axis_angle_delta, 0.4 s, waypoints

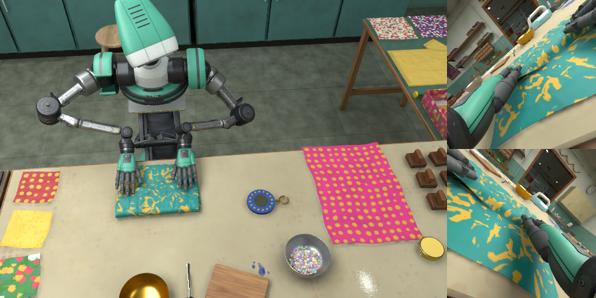R 515 -102 835, 37 -1 -93, 93 0 37, 29, tips 55 104 74, 27 142 98, 4 154 101, -17 144 99, -40 122 85. L 510 113 837, 36 0 -93, -93 0 -36, 29, tips 55 -104 74, 26 -142 98, 4 -154 102, -18 -144 97, -40 -123 85. Base. Camera 1607 158 2270, -66 8 -75, 10 99 1

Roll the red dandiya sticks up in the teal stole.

right position: 0.4 0.0 1.9; rotation: 0.08 1.00 0.00 4.2; gripper: 3.0; thumb: 0.0 0.0 0.0; index: 0.0 0.0 -0.2; middle: 0.0 0.0 0.0; ring: 0.0 0.0 0.0; little: 0.0 0.0 0.0
left position: -0.2 0.1 1.9; rotation: 0.07 1.00 0.00 4.0; gripper: 2.7; index: -0.1 0.2 0.3; middle: 0.0 0.1 0.0; ring: 0.1 0.0 0.0; little: 0.0 0.0 0.0
base: 0.1 0.0 0.0
